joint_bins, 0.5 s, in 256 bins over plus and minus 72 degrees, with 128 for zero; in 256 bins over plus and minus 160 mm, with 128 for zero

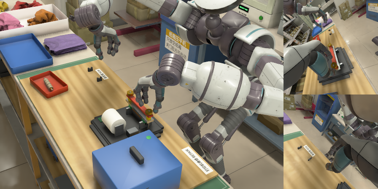R joints 159 31 -115 89 140 -115 -143, 664 -161 1055, -1 0 -100, -95 -31 1, 41, tips 22 27 153, 30 88 155, 6 89 154. L joints 138 62 -87 106 122 -73 -40, 673 221 1013, 1 0 -100, -11 99 0, 46, tips 22 -25 153, 31 -93 154, 6 -91 155. Torso joints 276. Base. Camera 1303 1100 1815, -46 -68 -57, -84 54 3

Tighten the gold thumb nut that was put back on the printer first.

128 128 128 128 128 128 128 87 128 128 128 128 128 128 128 128 128 136 130 125 129 120 132 151 91 128 128 128 128 129 128 128 128 128 128 128 128 128
